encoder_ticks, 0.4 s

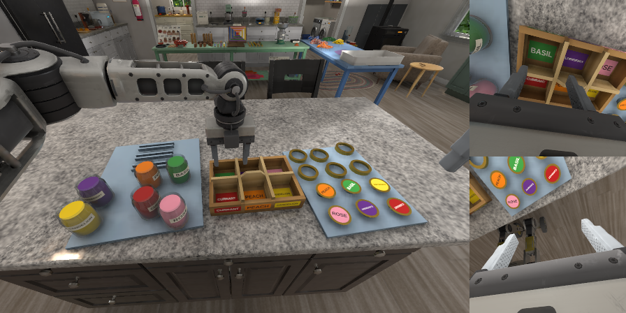R joints 119 72 -92 112 -72 110 -137, 357 -330 248, 0 0 -100, 0 -100 0, 110. L joints 97 24 -99 89 -84 84 79, 473 79 95, 1 0 -100, 26 -97 0, 67. Torso joints 355. Base. Head 9 42. Camera 123 13 426, 74 12 -67, 15 -99 0
3401,2867,998,3321,1234,3297,490,110,3155,2325,918,3062,1097,3002,2944,67,355,0,0,2048,2149,2524

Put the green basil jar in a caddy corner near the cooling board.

3401,2867,998,3321,1234,3297,489,110,3184,2493,925,3152,1102,3034,2868,67,355,0,0,2048,2151,2524
